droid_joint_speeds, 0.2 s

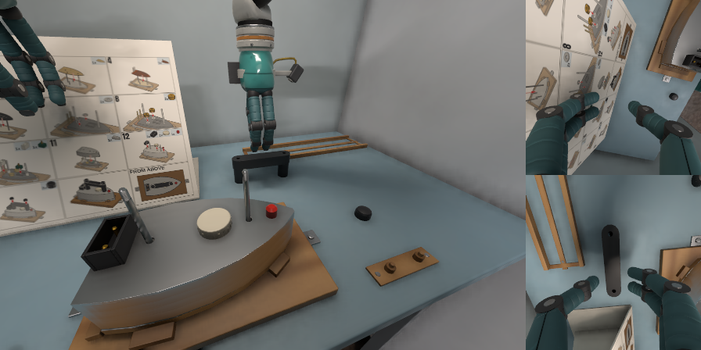R joints 112 33 -107 72 -65 67 47, 540 -48 99, 0 0 -100, -99 -11 0, 39, tips 0 -29 146, 12 28 146, -12 28 146. L joints 106 71 -88 101 -75 83 -109, 476 242 192, 0 0 -100, -93 -36 -1, 40, tips 0 30 146, 12 -27 146, -12 -28 147. Torso joints 472. Base. Head -8 32. Camera 196 -12 225, 84 -12 -53, -14 -99 0

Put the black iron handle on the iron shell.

[-0.03, 0.00, -0.02, -0.01, -0.01, -0.03, 0.03, 0.69, 0.000, 0.000, 0.000, 0.000, 0.000, 0.000, 0.000, 0.000, 0.000, 0.00, 0.00, 0.00, 0.00, 0.00, 0.00, 0.00, 0.68, 0.000, 0.000, 0.000, 0.000, 0.000, 0.000, 0.000, 0.000, 0.000, 0.000, 0.000, 0.000, 0.00, 0.00, 0.00]
